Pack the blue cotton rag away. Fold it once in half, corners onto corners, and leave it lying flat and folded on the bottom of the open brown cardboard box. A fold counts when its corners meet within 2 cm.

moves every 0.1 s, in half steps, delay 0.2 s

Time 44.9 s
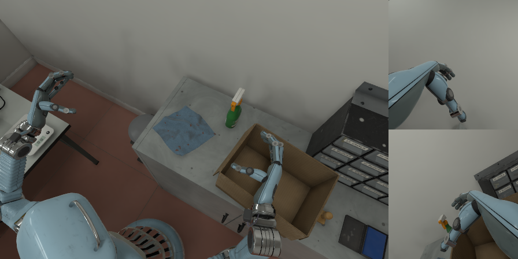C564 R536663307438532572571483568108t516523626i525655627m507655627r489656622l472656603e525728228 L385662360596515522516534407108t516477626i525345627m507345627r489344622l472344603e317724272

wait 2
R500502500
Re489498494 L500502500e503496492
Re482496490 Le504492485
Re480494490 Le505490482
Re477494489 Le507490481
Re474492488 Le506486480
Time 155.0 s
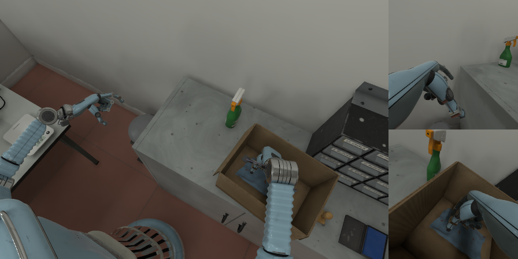C564 R549704308463589475547542578010t517565627i516612628m507570582r491563572l480560563e535668219 L402716373558578478449514415064t516471626i516351627m507431582r490437572l479440563e323691285

R493414479498534501500
R497418484500532500500
R501424493500530500500
R516442521498526501500
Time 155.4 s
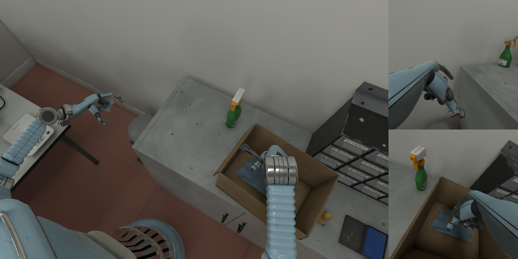C564 R547687305458589484564541565010t517565627i516612628m507570582r491563572l480560563e538661217 L402716373558578478449514415064t516471626i516351627m507431582r490437572l479440563e323691285

R533462548497522499500
R543478568497520499500
R548482575500518500500
R549482577502518499500
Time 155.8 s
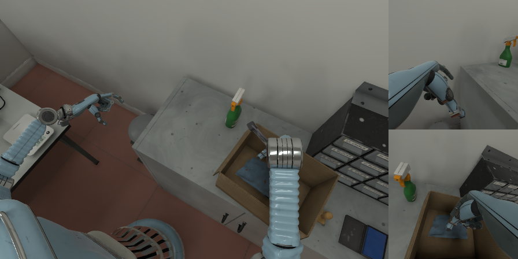C564 R552674311456589494577541549010t517565627i516612628m507570582r491563572l480560563e538654226 L402716373558578478449514415064t516471626i516351627m507431582r490437572l479440563e323691285

R549484577501518497500
R546486571500516496500
R542486567502516495500
R533488553503514497500
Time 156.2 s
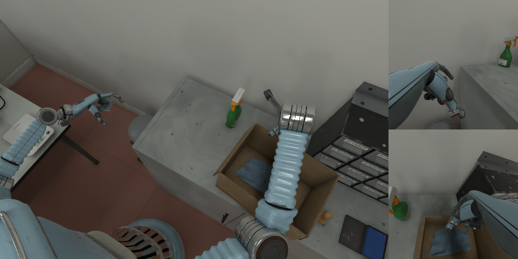C564 R562670328454589499582543538010t517565627i516612628m507570582r491563572l480560563e531645246 L402716373558578478449514415064t516471626i516351627m507431582r490437572l479440563e323691284

R517494527
hold
hold
hold
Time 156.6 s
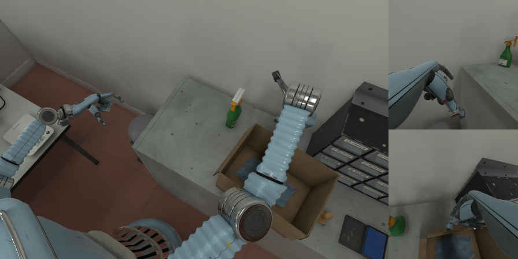C564 R567668337455589503585542532010t517565627i516612628m507570582r491563572l480560563e522635260 L401716373558578478449514415064t516471626i516351627m507431582r490437572l479440563e323691284

hold
hold
R501500502
hold
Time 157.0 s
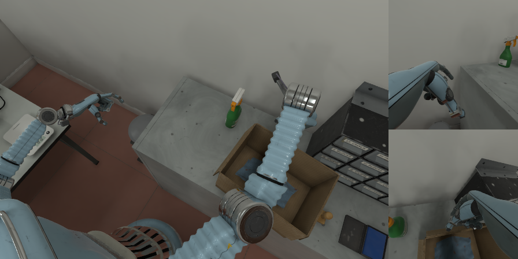C564 R568668337456590503585541532010t517565627i516612628m507570582r491563572l480560563e522636259 L402716373558578478449514415064t516471626i516351627m507431582r490437572l479440563e323691285

hold
hold
hold
R493502485498484496500t499498500i500503500
R487504473497470493500t499495500i500505500
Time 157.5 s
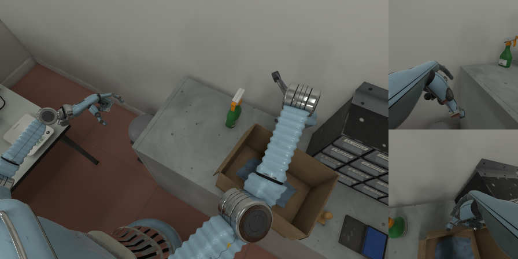C564 R568668338456590503585541532010t517565627i516612628m507570582r491563572l480560563e522635260 L401716373558578478449514415064t516471626i516351627m507431582r490437572l479440563e323691285

R486504465496464491500
R484504465496462491500t500495500i500506499e533522447
R483506468497462493500
R483506468497464493500t499494501i500506500
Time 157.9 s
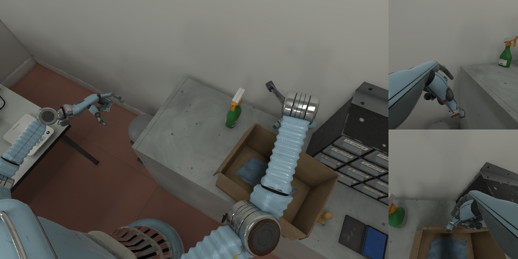C564 R566669333461592494580537546015t517561627i516616628m507570582r491563572l480560563e528641252 L402716373558578478449514415064t516471626i516351627m507431582r490437572l479440563e323691285

R485504467497464493500t499495500
R484504465495464494500t499494500i500505500
R482504466495464494500t499496500i500503500
R482506466497462493500t499494500i500505500
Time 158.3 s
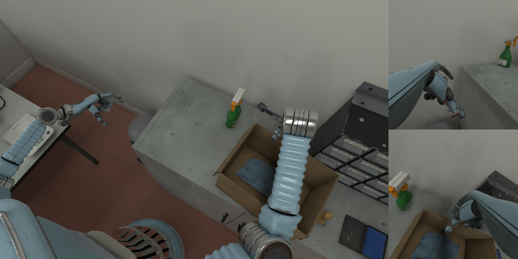C564 R563671326470594483569534564021t517557628i516621627m507569582r491563572l480560563e534645241 L402716373558578478449514415064t516471626i516351627m507431582r490437572l479440563e323691285

R484504465497464493500
R484504465495464494500t499494500i500505500
R483506468495464494500
R483506468497464493500t500494500i500505500
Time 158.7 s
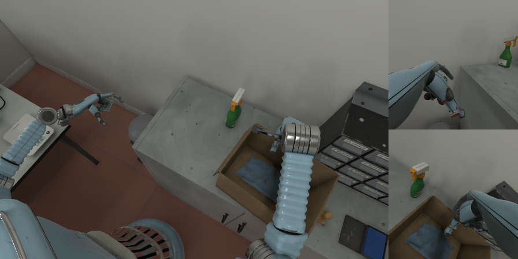C564 R560672317484595473548532582030t517551628i516627627m507569582r491563572l480560563e537648232 L402716373559578478449514415064t516471626i516351627m507431582r490437572l479440563e323691285

R485506467497464493500i500504500
R486508469497464493500t500494500i500506500
R489514476497466493500i500504500
R493520485498466490500t500495499i500505500
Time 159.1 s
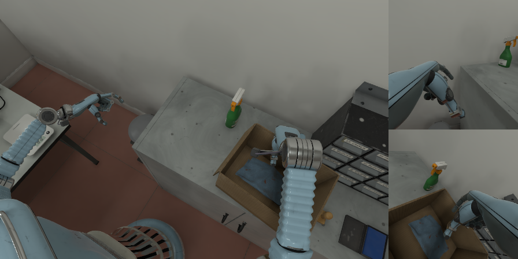C564 R557673310499595468526531591039t516545628i516632628m507569582r491563572l480560563e539650224 L402716373559578478449514415064t516471626i516351627m507431582r490437572l479440563e323691285

R497526495498466490500
R500532500499466489500t500495499i500505500
R503534505499464487500
R504534505499464487500t500494499i500505500
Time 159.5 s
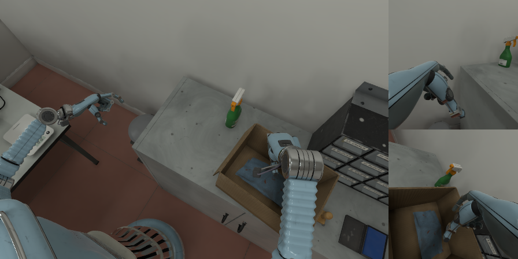C564 R556677306515593468503532595047t516541627i516638628m507569582r491563572l480560563e539652219 L402716373558578478449514415064t516471626i516351627m507431582r490437572l479440563e323691285

R504534505500466487500
R504536505500466487500t500496500i500505500
R504536505501466488500t500496502
R504534505501466488500t500495501i500505500
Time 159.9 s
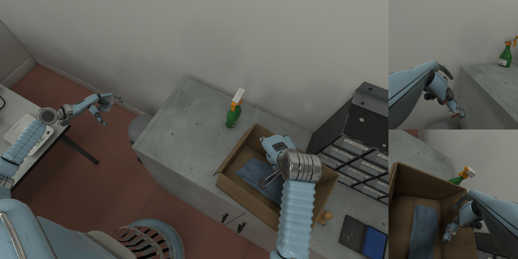C564 R558684307530591473483533593053t516536627i516643628m507569582r491563572l480560563e539655218 L401716373558578478449514415064t516471626i516351627m507431582r490437572l479440563e323690284

R506536504500466487500t500494499
R506536504500466487500
R506536504500466487500
R505536502499466487500
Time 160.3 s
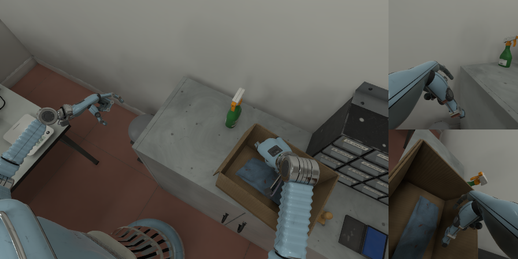C564 R559692309545588484462535586061t516531628i516648628m507569582r491563572l480560563e538659218 L402716373558578478449514415064t516471626i516351627m507431582r490437572l479440563e323690284

R505536502499466487500
R506534504500466487500
R506534504500466487500t500500499
R506536504501466488500
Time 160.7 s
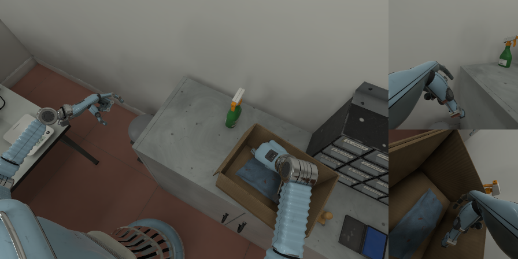C564 R561701311557582499443541571064t516529627i516649628m507569582r491563572l480560563e537662219 L402716373558578478449514415064t516471626i516351627m507431582r490437572l479440563e323690284

R504540505499472489500
R504544505500478491500
R502548508500488496500t500499500
R500548509499496498500
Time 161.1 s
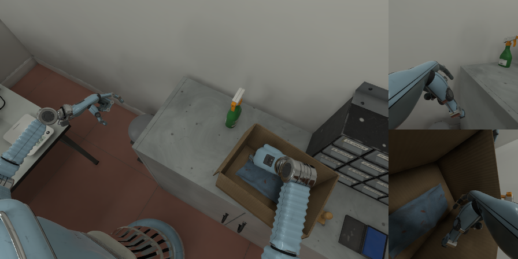C564 R563708312562577513432546557064t516529626i516649628m507569582r491563572l480560563e536665221 L402716373558578478449514415064t516471626i516351627m507431582r490437572l479440563e323690284

R499540507
R499528503
R494514501
R488506499
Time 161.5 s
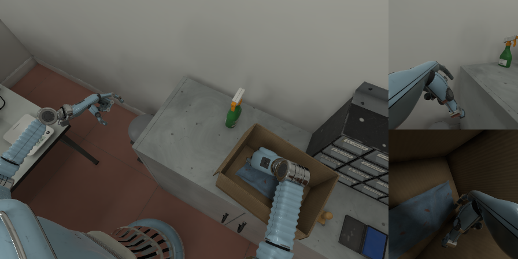C564 R563718314563575518429548551064t516529626i516649628m507569582r491563572l480560563e534669224 L402716373558578478449514415064t516471626i516351627m507431582r490437572l479440563e323690284

R484504499500500500500
R484502499i501504499
R490486498i501505498
R498464496i502505498
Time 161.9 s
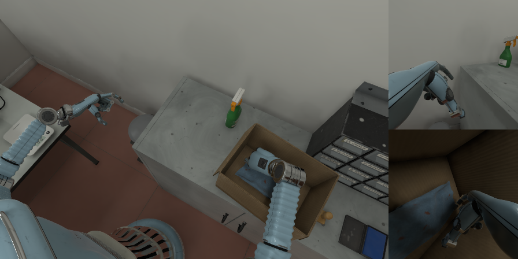C564 R561720315564575518429548552063t516529626i515646628m507569582r491563572l480560563e534670222 L402716373558578478449514415064t516471626i516351627m507431582r490437572l479440563e323690285

R506442493i501501499
R509438487i500499500
R507458492
Ri499499501
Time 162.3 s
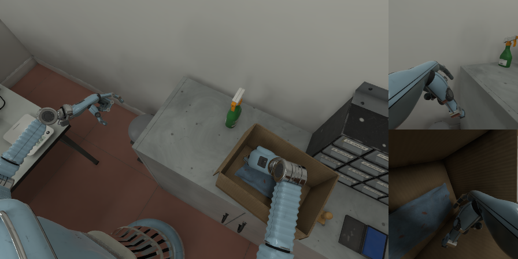C564 R561713314564575518429548551065t516529626i517651627m507569582r491563572l480560563e535667221 L401716373558578478449514415064t516471626i516351627m507431582r490437572l479440563e323691284

hold
hold
R496458491509500509500e508484483
R494418483517500518500e512474468
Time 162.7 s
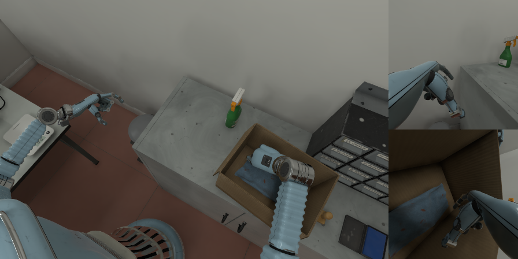C564 R562708313563575518429548551064t516529626i516650627m507569582r491563572l480560563e536665221 L402716373558578478449514415064t516471626i516351627m507431582r490437572l479440563e323691284

R493404479522500523500
R490408478522500523500t500499500i500501500
R487412477522502523500
R482416471522504523500t500497500i500502500
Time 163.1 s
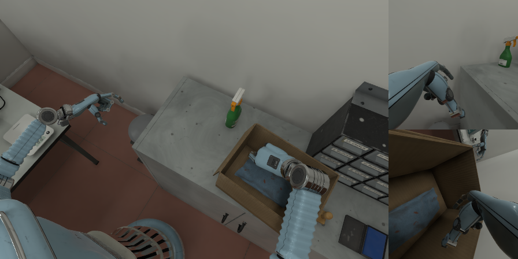C564 R560694310555579526424534556064t516529626i516649627m507569582r491563572l480560563e538661216 L402716373558578478449514415064t516471626i516351627m507431582r490437572l479440563e323690285

R477422464522506525500
R473428462522508525500t500496500i500503500
R473430462524510524500
R473430462524510524500t500496500i500503500
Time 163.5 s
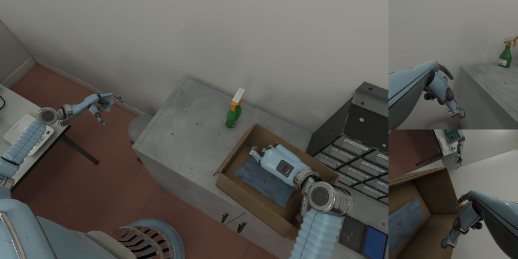C564 R555676305541583539422510562067t516527626i516651627m507569582r491563572l480560563e539660206 L402716373559578478449514415064t516471626i516351627m507431582r490437572l479440563e323691285

R471430461524508524500
R474434463522508523500e488510450
R485460478514504516500e492504468
R494486492e498500490
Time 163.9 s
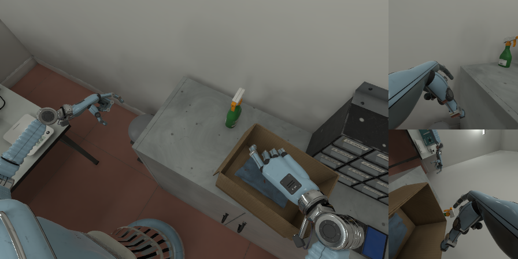C564 R549661297530581551427485567073t516523626i516655627m507569582r491563572l480560563e537662193 L402716373559578478449514415064t516471626i516351627m507431582r490437572l479440563e323691285

Re500500500
hold
hold
hold
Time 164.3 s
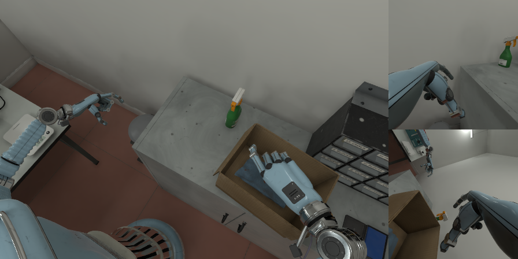C564 R547655294525579555430476567074t516522626i516655627m507569582r491563572l480560563e536662189 L402716373558578478449514415064t516471626i516351627m507431582r490437572l479440563e323691285

R500500500
hold
hold
hold
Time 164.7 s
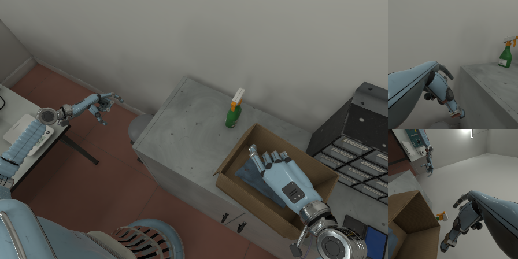C564 R547655294525579555430476567074t516522626i516655627m507569582r491563572l480560563e536662189 L401716373558578478449514415064t516471626i516351627m507431582r490437572l479440563e323691284

hold
hold
hold
